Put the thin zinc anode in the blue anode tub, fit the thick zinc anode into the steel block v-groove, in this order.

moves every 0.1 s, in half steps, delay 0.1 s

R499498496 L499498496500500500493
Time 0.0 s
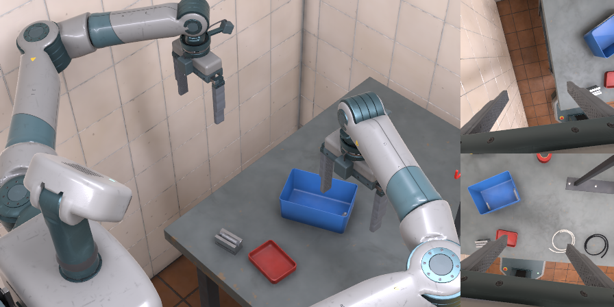C547 R552811504500600500565500424128e573756422 L473821594500600500564500423128e389766586

L504504482500498500500
L509516459500496500489
L516530428500494500500
L522544400500490500488
L527552381500488500500
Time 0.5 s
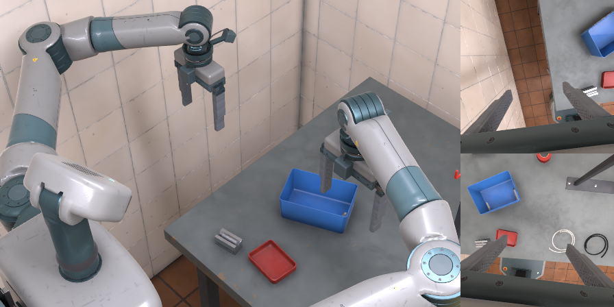C547 R552811504500600500565500424128e573756422 L474825587500600500566500425098e389767586

L529556371500488500488e542518503
L529558369500488500500e555518502
L530558367500488500489e566516500
L529560369498488500500
L529560369498488500490
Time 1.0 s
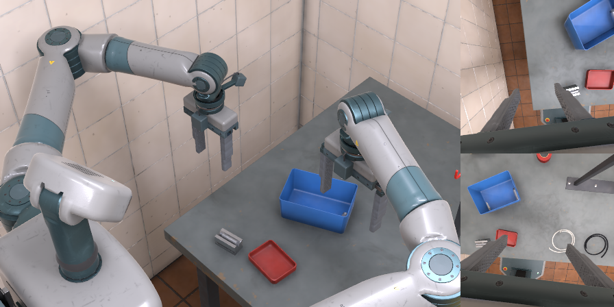C547 R552812504500600500565500424128e573756422 L480837562499600501573501431075e398770587

R500498498 L528564373498488500500
L526570377498488500493
L522578392498490498500
L521588408498492498500
L513588433498494500500
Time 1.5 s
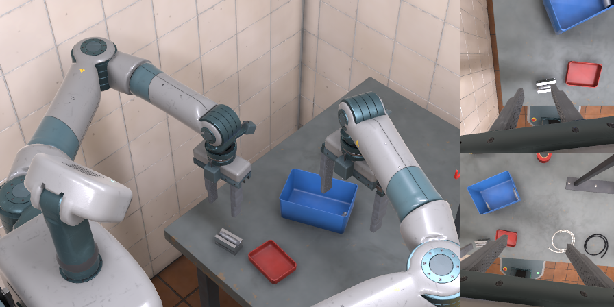C547 R552812504500600500565500424128e573756422 L486852537500600500578500438058e415778585

L507582461500496500500e535548489
L502558480
L499532494
L499512496
hold
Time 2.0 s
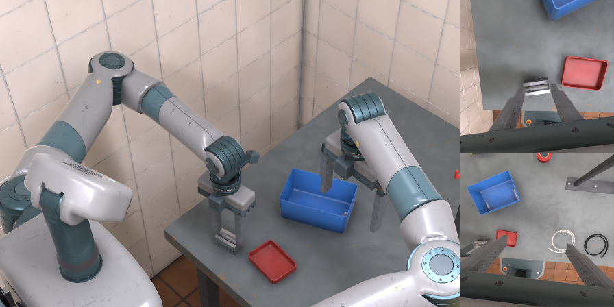C547 R552812504500600500565500424128e573756422 L487865531500600500580501440058e423786583

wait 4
L498496498
hold
L498496498
hold
hold
hold
L498502498
L498508500
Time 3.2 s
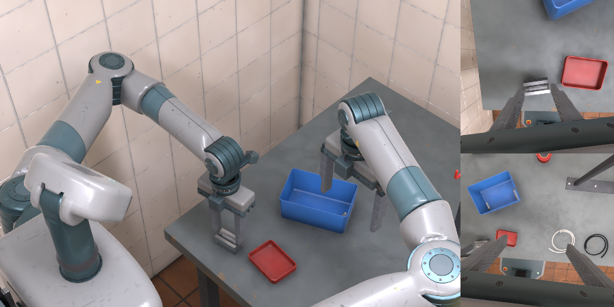C547 R552812504500600500565500424128e573756422 L487865530500600500580500439058e422787583

L496512499
L496512499
L496512499
L498512500
L498512500
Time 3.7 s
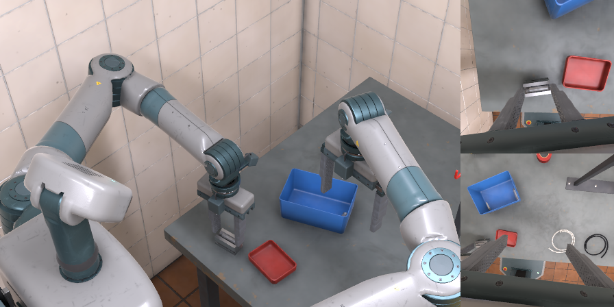C547 R552812504500600500565500424128e573756422 L487867531500600500580500439058e422788583

L500512498
L500510498
L500510498
L498498498
hold
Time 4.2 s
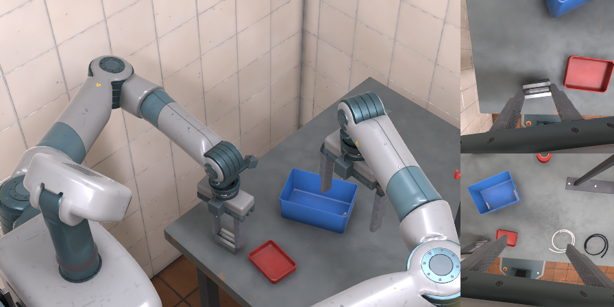C547 R552811504500600500565500424128e573756422 L487869531500600500580500439057e422789583

hold
hold
hold
hold
L500498498500500500483
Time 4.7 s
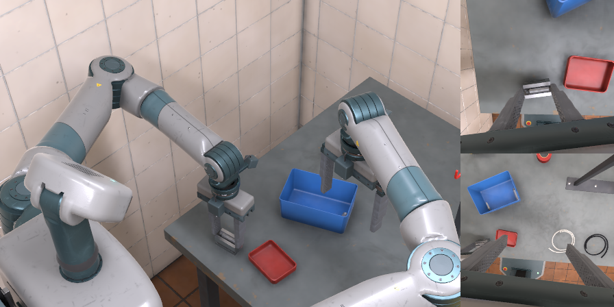C547 R552812504500600500565500424128e573756422 L487869531500600500580500439058e422789583

hold
hold
hold
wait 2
L498478498500504500500
L500454498500510500500
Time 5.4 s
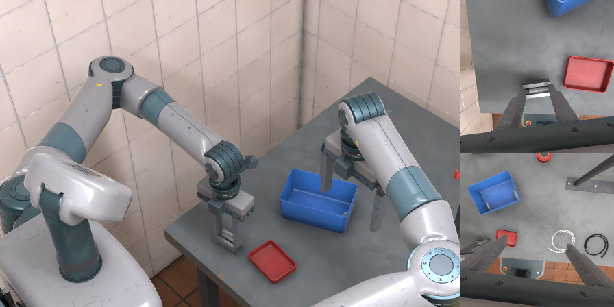C547 R552811504500600500565500424128e573756422 L487869531500600500580500439049e422789583

L504420501500528500500
L513400505500546500500
L545406518500564500500
L579430532500572500500
L607460542500574500500e568472480
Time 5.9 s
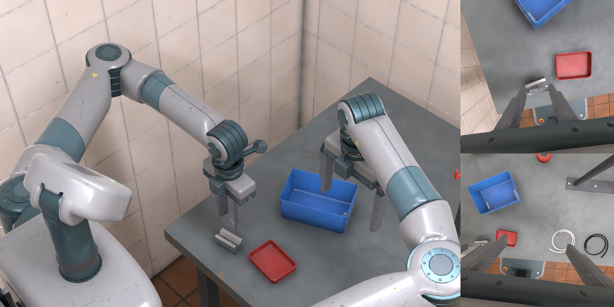C547 R552811504500600500565500424128e573756422 L491853533500600500560500420049e423781584

L622480550500572500500e577484476
L627492553502570498500e582492471
L627496555502570498500e586500466
L627498555503570497500e587504460
L627498555503568497500e594502455
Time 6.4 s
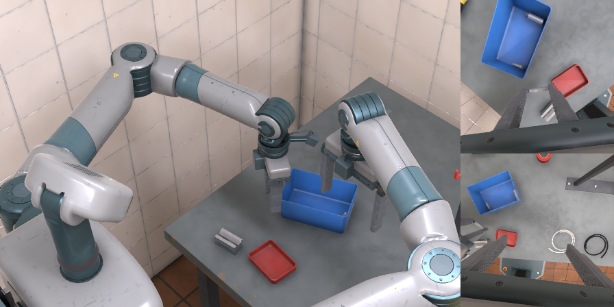C547 R552812504500600500565500424128e573756422 L517850543499600499512499401049e438777579

L626502553503566497500
L618506551502564498500
L594518539502550498500
L563526529502536498500
L533522516
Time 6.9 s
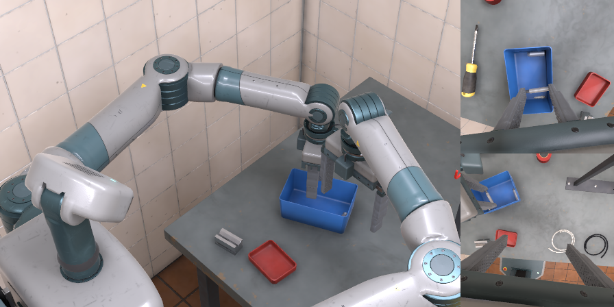C547 R552812504500600500565500424128e573756422 L541851553499600499469499405049e456778569

hold
hold
hold
L498500498500500498500
hold
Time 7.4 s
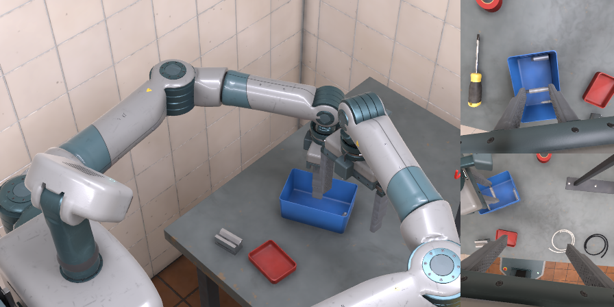C547 R552811504500600500565500424128e573756422 L544854555500600500463500407049e459780566

hold
L498498500
L498506500
L500520500
L500542500
L500566500
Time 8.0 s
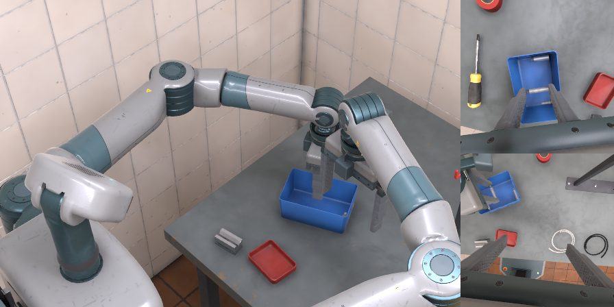C547 R552811504500600500565500424128e573756422 L544855555500600500463500407049e459781567

L498578500
L498582500e507544489
L498570502
L498554500
L498532500500500500510
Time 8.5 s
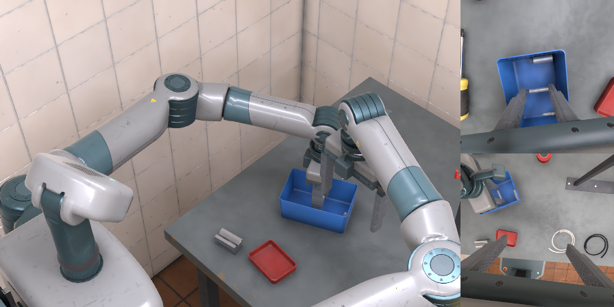C547 R552812504500600500565500424128e573756422 L544870555500600500463500407049e460789565

L498516500500500500509
L498506500
hold
hold
hold
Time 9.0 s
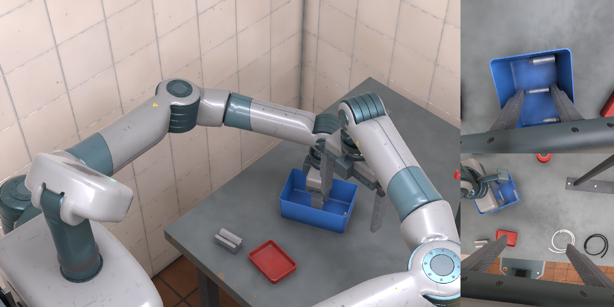C547 R552812504500600500565500424128e573756422 L544875555500600500463500407058e461791564

L499478496
L507462489500500500460
L530460466496500501460
L552476440491500504474
L561490430489500504500
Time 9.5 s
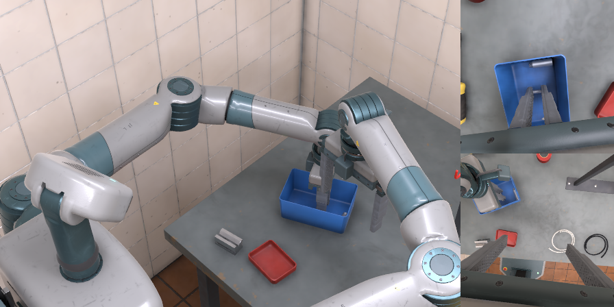C547 R552811504500600500565500424128e573756422 L547870552500600499463499407018e462789564

L553498438491500504500
L533500460
hold
hold
hold
